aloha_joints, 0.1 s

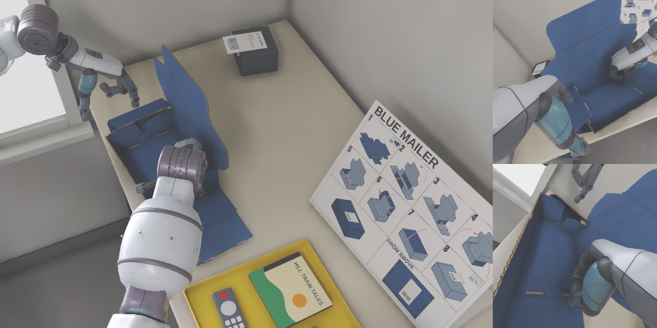R joints 44 19 -44 90 39 -60 -23, 724 37 35, 23 -4 -97, 49 87 8, 0, tips 23 40 132, 29 58 133, 9 57 78. L joints 33 48 -24 109 52 -72 25, 642 279 135, -11 -18 -98, -98 18 8, 68, tips 21 2 153, 22 -118 155, 8 -54 93. Torso joints 554. Base. Camera 300 -715 1141, 38 50 -77, 80 -61 0
[0.583, 0.845, -0.423, 1.905, 0.913, -1.254, 0.436, 0.57, 0.021, 0.002, 0.153, 0.022, -0.118, 0.155, 0.008, -0.054, 0.093, 0.770, 0.323, -0.759, 1.567, 0.676, -1.041, -0.396, 0.00, 0.023, 0.040, 0.132, 0.029, 0.058, 0.133, 0.009, 0.057, 0.078, 0.554, 0.000, 0.000, 0.000]

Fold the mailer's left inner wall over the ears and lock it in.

[0.533, 0.839, -0.382, 1.955, 0.822, -1.264, 0.618, 0.57, 0.021, 0.001, 0.153, 0.022, -0.119, 0.154, 0.008, -0.054, 0.092, 0.770, 0.322, -0.760, 1.558, 0.677, -1.035, -0.400, 0.00, 0.027, 0.054, 0.126, 0.031, 0.046, 0.124, 0.009, 0.056, 0.079, 0.553, 0.000, 0.000, 0.000]
